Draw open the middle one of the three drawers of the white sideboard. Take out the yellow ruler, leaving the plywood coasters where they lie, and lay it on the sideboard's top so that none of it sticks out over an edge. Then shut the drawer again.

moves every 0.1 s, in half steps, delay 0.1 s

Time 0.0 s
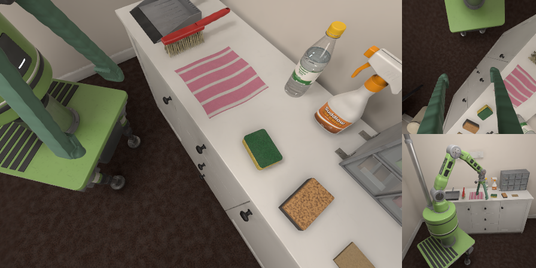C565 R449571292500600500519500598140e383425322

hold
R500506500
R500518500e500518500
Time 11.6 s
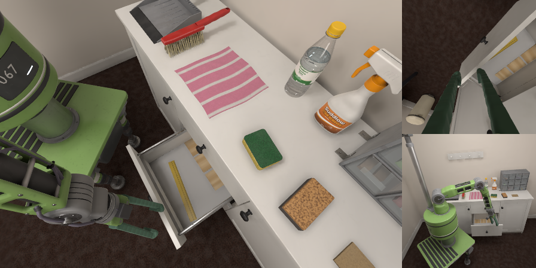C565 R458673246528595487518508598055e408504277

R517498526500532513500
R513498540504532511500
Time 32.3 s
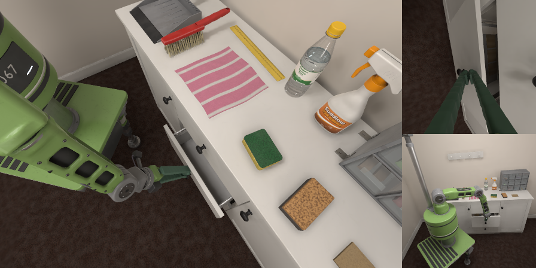C565 R480694295545584530570446547000e417533288

R552500535
R538500525
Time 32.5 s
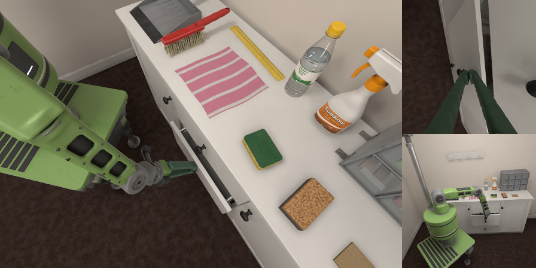C565 R487694300545584530570446548000e420534293

R527500518
R519500513
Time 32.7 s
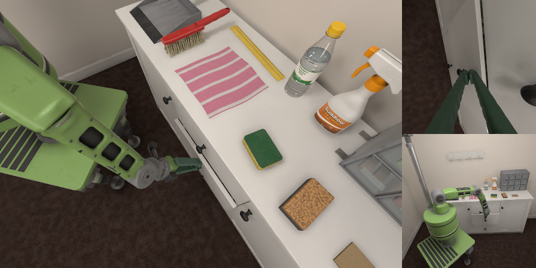C565 R491694303545584530570446548000e421535296

R515500508
R513500506
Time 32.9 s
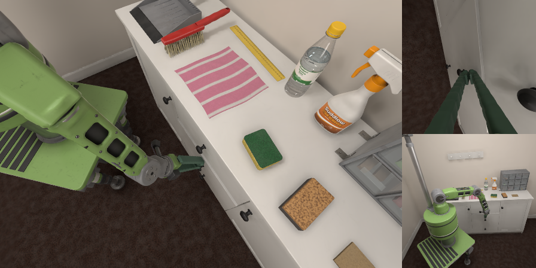C565 R493694304545584530569446548000e422536297

R511500507
hold
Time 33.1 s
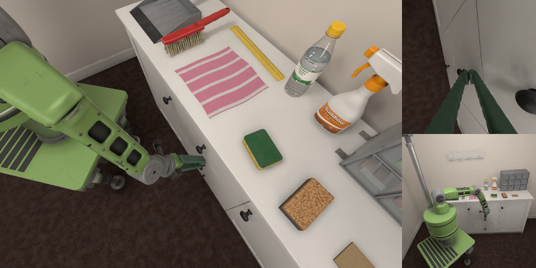C565 R495694305545584530569446548000e422536298

R506498506
hold
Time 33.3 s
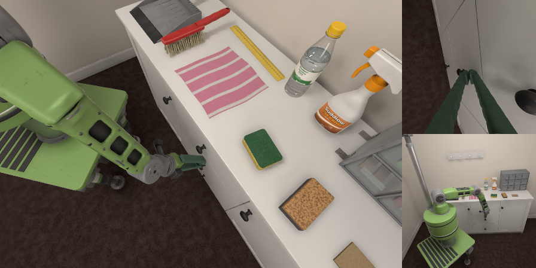C565 R495694305545584530570446547000e422536298

hold
R492494494
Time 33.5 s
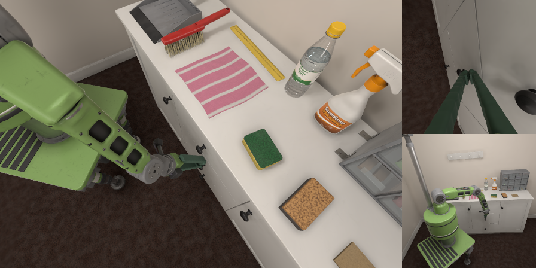C565 R495694305545584530570446547000e422536298

R475486483499500498520
R451472466500500500500
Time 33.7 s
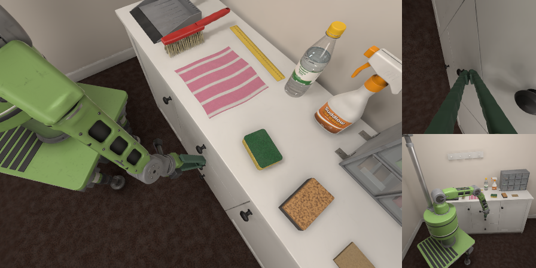C565 R494693305545584530569446547000e422536298

R437458458500500500540
R435450456500498500540
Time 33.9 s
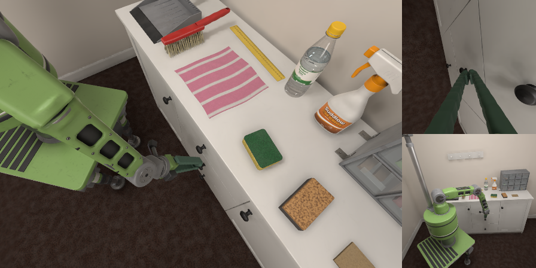C565 R489691301546584529569445547000e421531294

R438450460501498502540
R452460470501500502540
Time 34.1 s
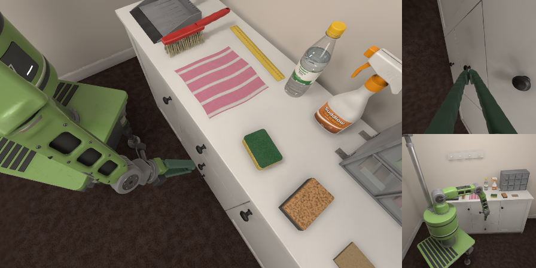C565 R484687298546584529569445547000e418525289

R468472479501500502540
R484486491501498502540
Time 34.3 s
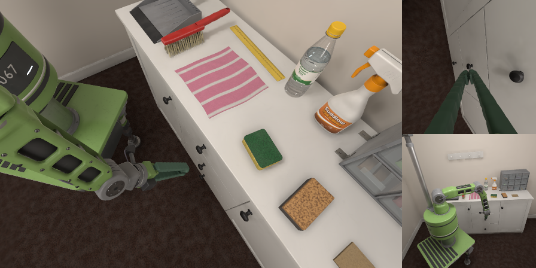C565 R477681293546584529569445547000e416519285

R496496495501500502540
R500502500501500502540
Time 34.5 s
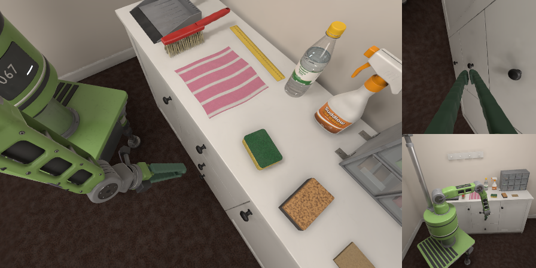C565 R475679292546584530569445547007e415517284

R501500502500500500535
hold
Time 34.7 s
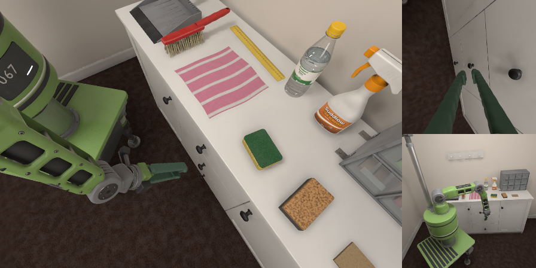C565 R475679292546584530570446547019e415517284

R500500500
hold
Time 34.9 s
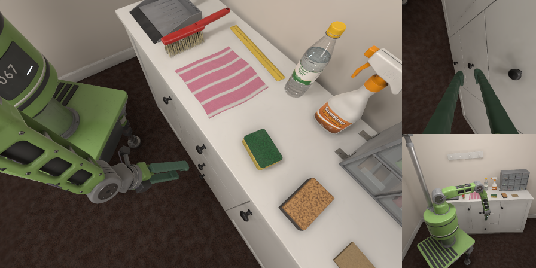C565 R475679292546584530569446547042e415517284

hold
hold
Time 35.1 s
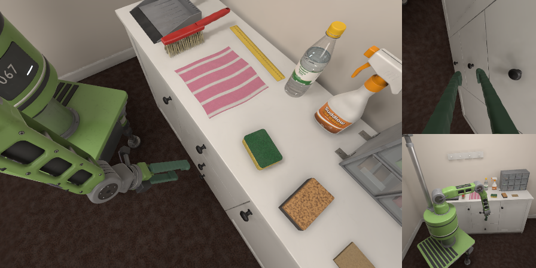C565 R475679292546584530569446547050e415517284

hold
hold
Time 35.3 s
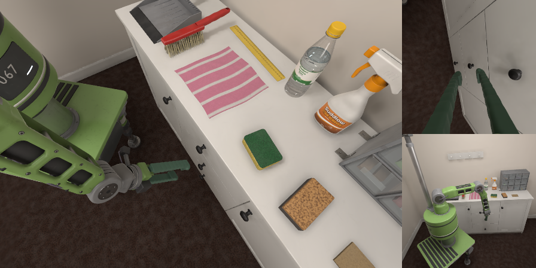C565 R475679292546584530569446547050e415517284

hold
hold
